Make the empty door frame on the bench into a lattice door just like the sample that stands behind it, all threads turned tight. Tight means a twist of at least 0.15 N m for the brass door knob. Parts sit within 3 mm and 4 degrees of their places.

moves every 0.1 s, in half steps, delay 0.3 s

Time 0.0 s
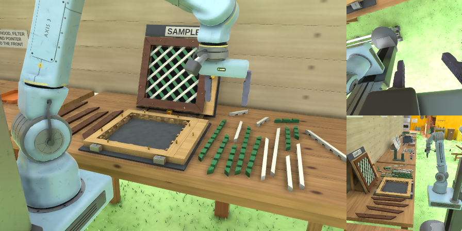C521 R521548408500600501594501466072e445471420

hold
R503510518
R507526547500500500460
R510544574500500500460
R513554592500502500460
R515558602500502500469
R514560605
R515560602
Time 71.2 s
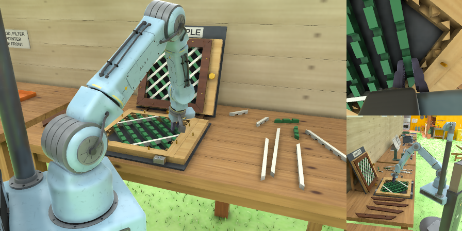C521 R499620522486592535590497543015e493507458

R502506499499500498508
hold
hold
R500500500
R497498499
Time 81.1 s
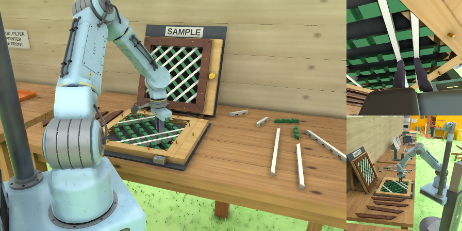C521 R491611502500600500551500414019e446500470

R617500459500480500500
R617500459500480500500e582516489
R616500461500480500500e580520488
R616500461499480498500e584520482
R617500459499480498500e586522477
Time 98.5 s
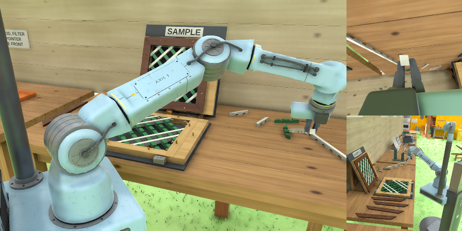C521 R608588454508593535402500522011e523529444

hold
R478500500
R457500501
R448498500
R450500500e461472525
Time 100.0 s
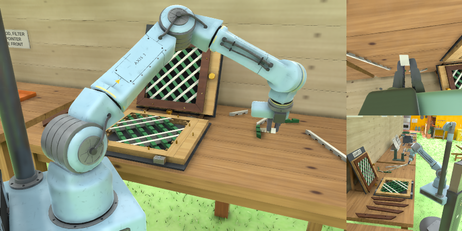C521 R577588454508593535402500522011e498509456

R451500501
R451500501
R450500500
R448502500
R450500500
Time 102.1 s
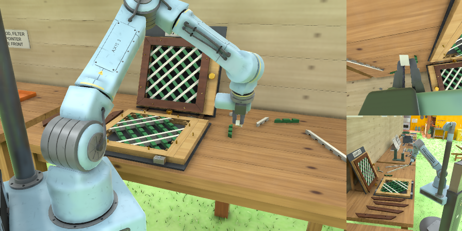C521 R553582457510594534405499531011e477498459

R552500526499556498500
R551500528502556499500
R550500526502556499500
R550500525499554498500
R545500524499550498500
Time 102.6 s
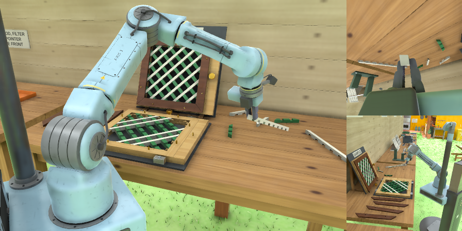C521 R566581464525594524432499573011e477513473

R539500520501544497500
R530500513502534499500
R520500511500522500500
R510500504499512498500
R503500501
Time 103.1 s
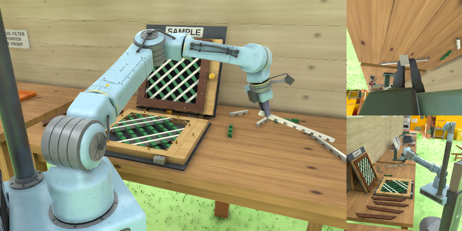C521 R579581471534594510474499596011e481530481

hold
hold
hold
R500506500
R503516501499500503500
R503522501
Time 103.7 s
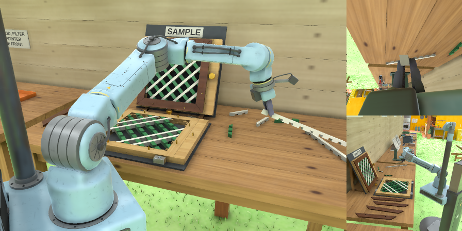C521 R582581473535593506484499599011e483533482

R500524500
R497518499
R497514499
R492510497e492510508
R484504494
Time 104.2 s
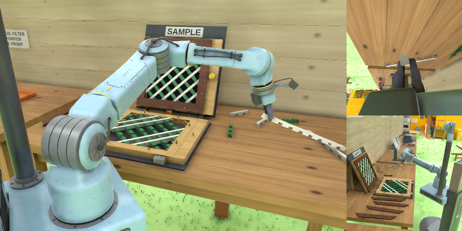C521 R582586473534594506484500599011e483536482

R473502488
R462500483
R458500483
R457500481
R459500480
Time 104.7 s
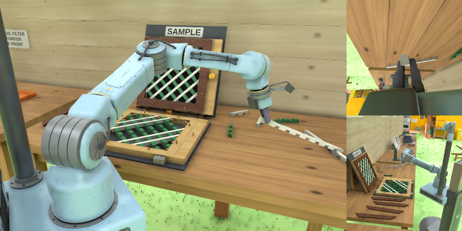C521 R578588471535594506484500599011e480536484

R461500484
R474500489
hold
hold
hold
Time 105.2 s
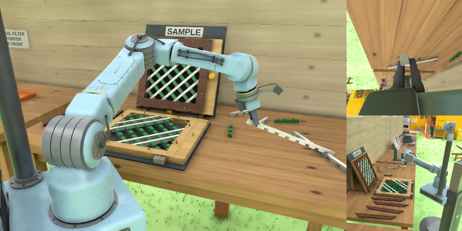C521 R567588466535594506484499599011e471532485

R482500493
R462500483
R454500478
R456500478e467490503
R456500479e465492504
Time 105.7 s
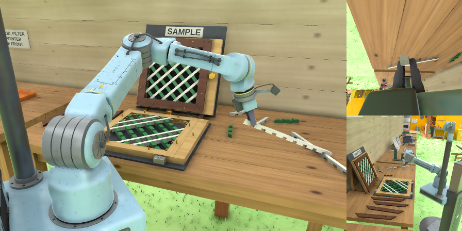C521 R563588465535594506484499599011e467530486

R457500481
R473500488
hold
hold
hold
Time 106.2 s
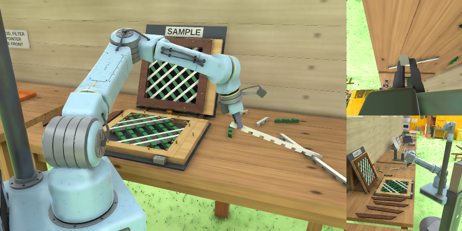C521 R552588459534594506484499599011e459527486

R484500494
R469500487
R460498487
R462500488
R463500485
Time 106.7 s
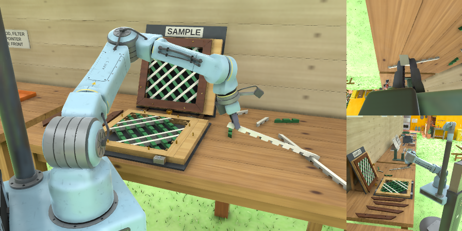C521 R549588458534594506484499599011e456526486

R462500483
R461500486
R465500489
R477500492
hold
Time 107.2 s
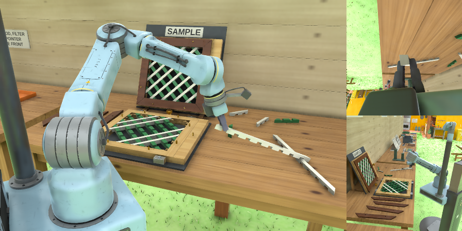C521 R539588454534594506484499599011e448523485

hold
hold
R504496500
R508492503
R510482502
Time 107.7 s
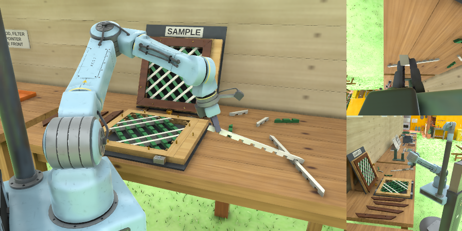C521 R535588453534594506484499599011e445523485

R515474505500496500500
R533474516500488500500
R555480531500478500500
R581490548500466500500
R601496559502456499500e591496483
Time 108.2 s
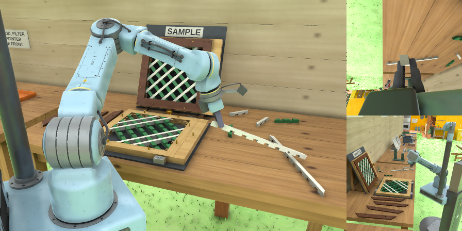C521 R538584454534594507482499598011e447520484

R612498565502452499500
R612498565501452497500
R610498564501452497500
R608498565502452499500
R600498557502456499500
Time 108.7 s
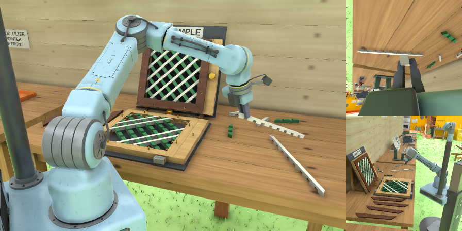C521 R563581468529594518448500586011e467518479

R592498552502460499500e601538461
R581500548502464499500e595546462
R569502540502470499500
R561500535502474499500
R557500532502476499500
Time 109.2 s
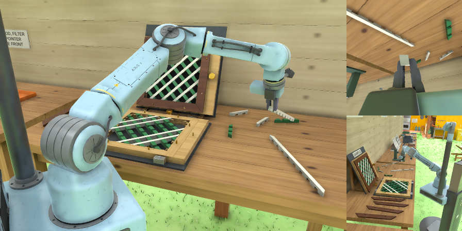C521 R590581484520594528419500558011e496524470

R549500527502478499500
R539500520502482499500
R524500516502488499500
hold
hold
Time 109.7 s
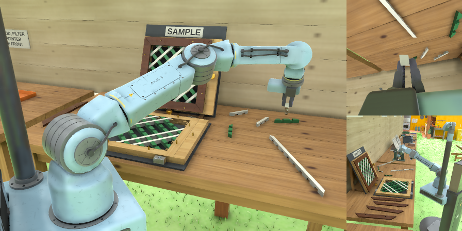C521 R605581492513594532407500538011e517536457

hold
hold
R497510499500502500500
R495520498
R496524500
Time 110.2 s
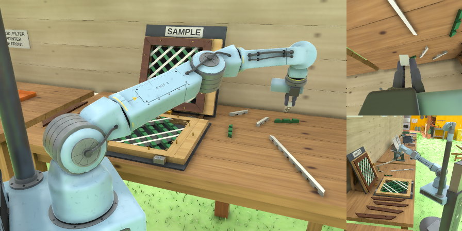C521 R607581494512594533406500535011e523541452

R500524500
R502522499
R501516497
R499508492
R500504485
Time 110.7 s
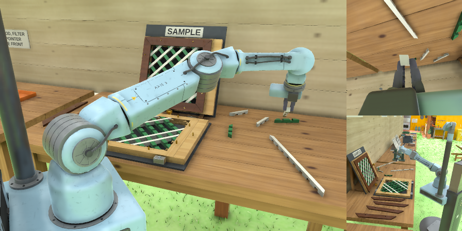C521 R606587493512594533407500536011e521542455

R501500471
R502500458
R499500452498500501500
R499500452
R501500452e495486498
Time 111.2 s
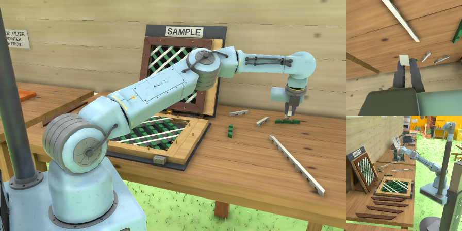C521 R606588488512594533407500535011e520540456

R503500451
R502500454
R500500454
R499500472
R501500491
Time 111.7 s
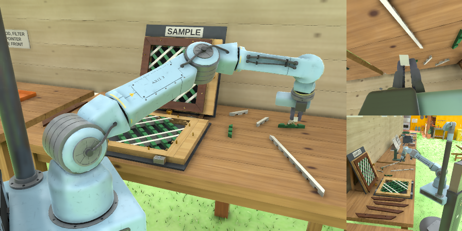C521 R606588476512594533406500535011e519535455

hold
hold
R498500479
R496500460
R496500450
R497502451
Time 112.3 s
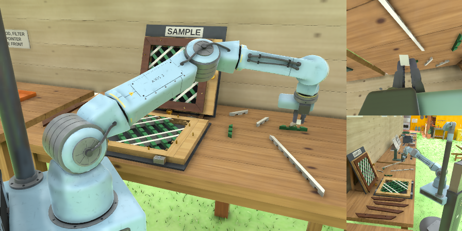C521 R606588471512594533406500535011e519533453

R497500451
R496498454
R496500454
R496500454
R498500470
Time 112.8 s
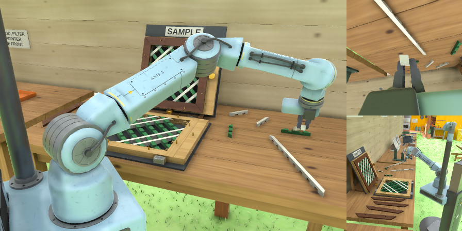C521 R605588457512594533407500536011e519528450

hold
hold
hold
R498500479e502502499
R497500458
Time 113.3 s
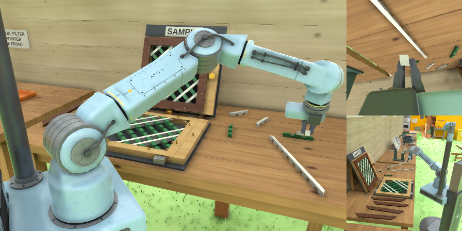C521 R605588450512594533407500536011e519526448

R499500446
R498500449
R498500449
R498498449
R498500449
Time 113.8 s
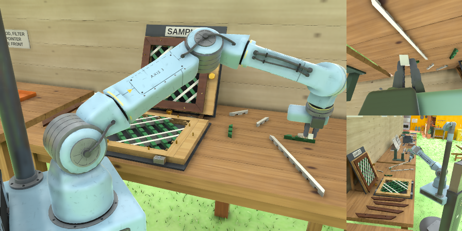C521 R604588443512594533407500536011e520525446

R497500451
R498500449
R498500453
R498500470
hold
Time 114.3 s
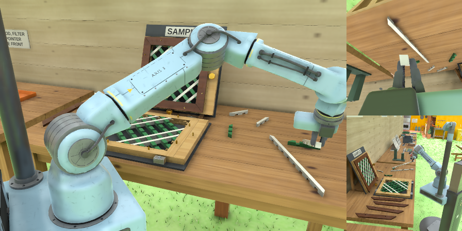C521 R603588428512594533407500536011e523521438

R500500500
hold
R498500496
R492500482
R487500464
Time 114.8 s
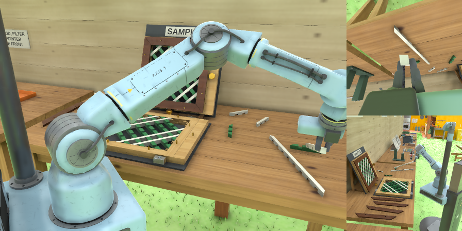C521 R603588422512594533407500536011e523521436

R484500457
R485500461
R490500476498500501500
hold
hold
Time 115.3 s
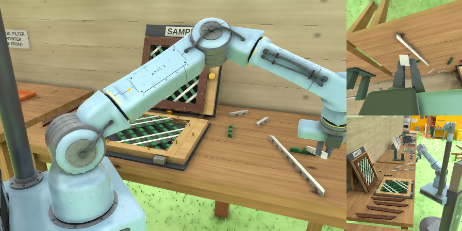C521 R600588414512594533407500536011e523518433

hold
R502498504
R503494507
R504484509
R504474514
R503472532500498500500e490496513
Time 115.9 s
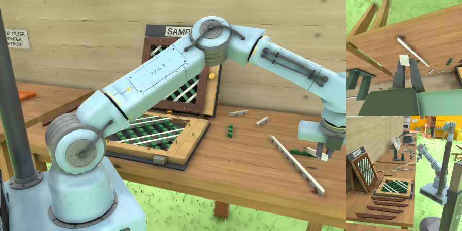C521 R600588414512594532407500536011e523517432

R503478558502494499500e489502524
R504488587502488499500
R503494610500486500500
R503498620500486500500
R502500623502486499500
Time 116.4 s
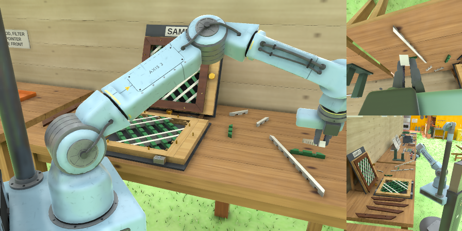C521 R601582426511594533405500531011e520517437

R503500620502486499500
R503498620502484499500
R504498622502484499500
R503498620502486499500e507546527
R502500612500486500500
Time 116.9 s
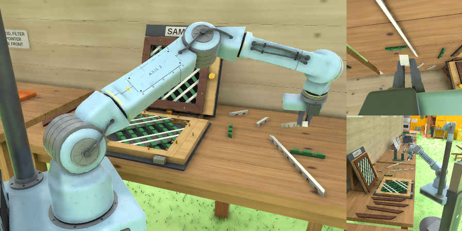C521 R602581459506594534402500518011e518523447

R503500599500488500500
R503498573502492499500
R502500551502494499500
R502500525502496499500
hold
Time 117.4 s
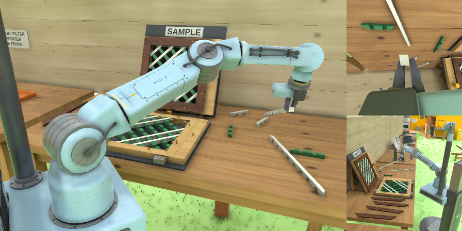C521 R602581487502594534400499506011e522536451

R502498499
hold
hold
hold
R501510497
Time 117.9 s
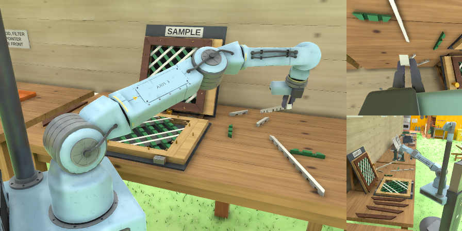C521 R603581490501594535400500505011e523538450

R501520497
R501524497
R500522500
R500520500
R499516498
R499508492
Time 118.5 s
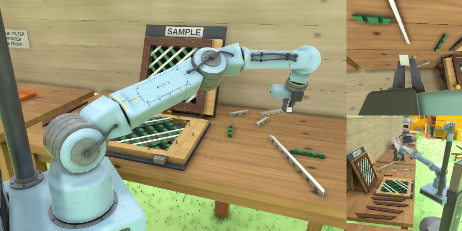C521 R603585490501594534400500505011e523539451

R500502485
R500500470
R499500457
R499500451
R499500452
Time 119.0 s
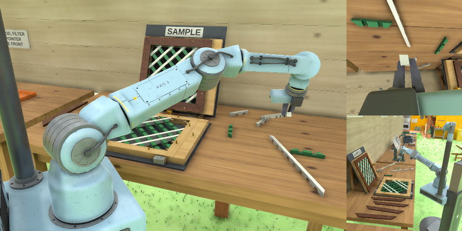C521 R603588488501594535400500505011e522539452

R500502450
R500500454e498488494
R499500472
R499500492
hold
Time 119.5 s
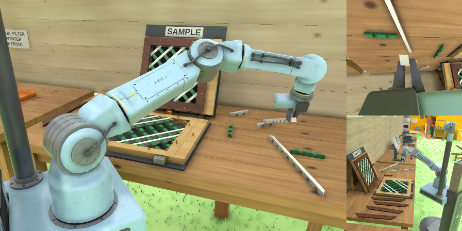C521 R603588474502594535400500505011e521532450

hold
R503500481
R503500462
R503500451498500501500
R500500454
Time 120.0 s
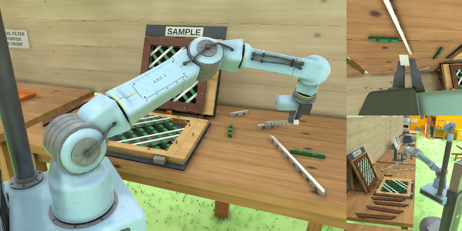C521 R603588471502594535400500505011e521531450

R502500454
R504500453
R503500455
R501500456
R501500471
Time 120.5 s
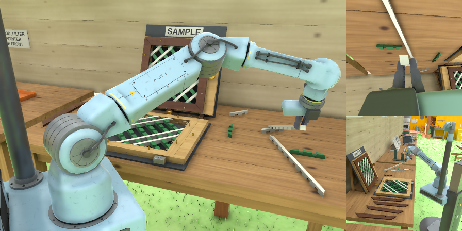C521 R603588458501594535400500505011e522528445

hold
hold
hold
R500498504
R499494509
R500484511
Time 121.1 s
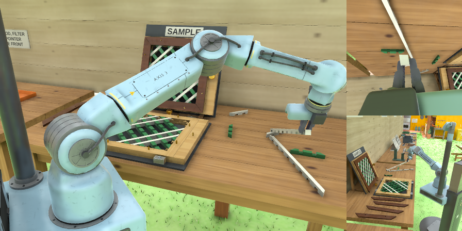C521 R603588452501594535400500505011e523526443

R498474510500502500500
R489472505502508499500
R477476503502516499500
R462486499500528500500e453468537
R451494497500536500500e441468549
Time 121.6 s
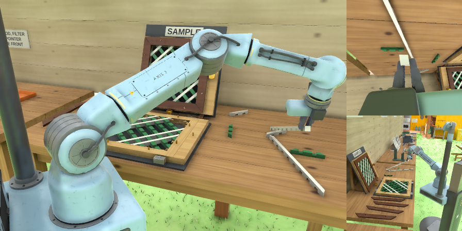C521 R603584454502594534400500506011e521524444

R451498497500534500500
R459498496500528500500
R471500497501520502500
R480500500499514503500
hold
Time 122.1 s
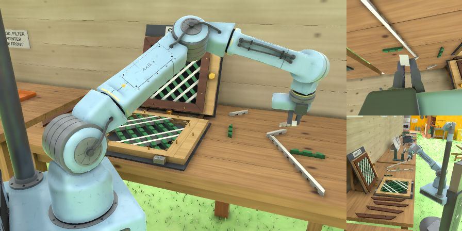C521 R593582454511594533405500530011e510517453

R497500499500502500500
R500500500
hold
hold
hold
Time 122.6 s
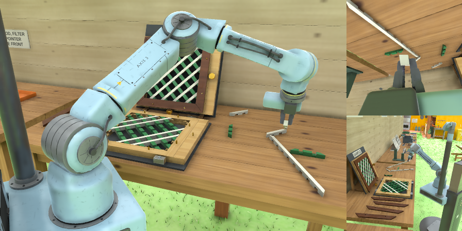C521 R589582453513594531409499541011e505515456

R500508500
R500516500501500497500
R500522500
R498522501
R498520501
R496516502
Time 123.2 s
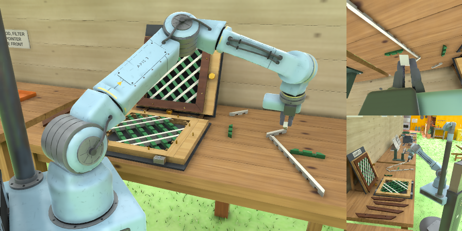C521 R589583453514594532409500541011e505516456

R493508503
R484504504
R471500508
R461500510
R453500513
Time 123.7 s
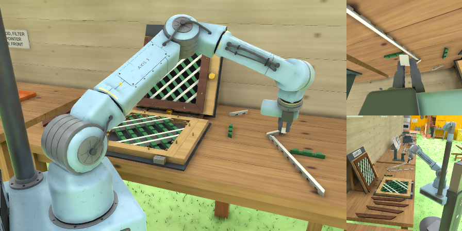C521 R588588454514594532409500541011e505517458

R453500513
R452500514
R456500514e464488517
R473500509
hold
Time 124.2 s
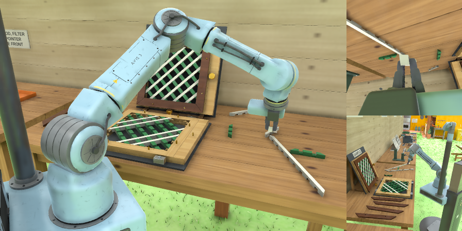C521 R578588457515594532409500541011e496513461

hold
hold
hold
hold
R484500503
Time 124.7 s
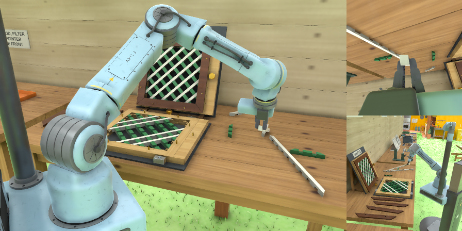C521 R572588459514594532409500541011e491511464

R466500508
R459498511
R461498510
R462500508
R460500508
R461500510
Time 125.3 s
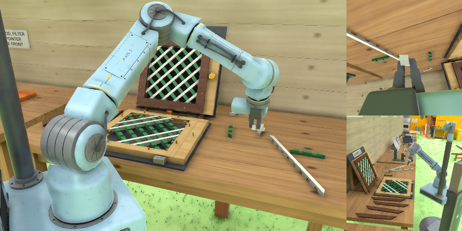C521 R566588460515594532409500541011e486509465

R463500509
R478500505
hold
R500500500
hold
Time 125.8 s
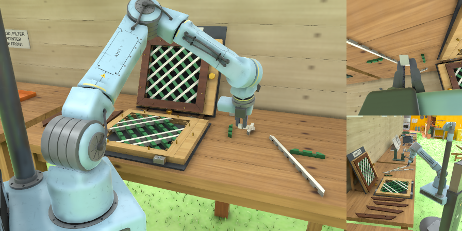C521 R556588462515594532409500541011e477505466

hold
hold
R503496501
R505492502
R506482504
R508476509
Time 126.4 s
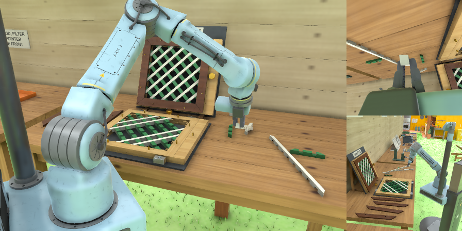C521 R555588463514594532409500541011e476505467

R514474527500496500500
R521480545500492500500
R531488574500490500500e513530521
R540494594500486500500
R543500606500484500500
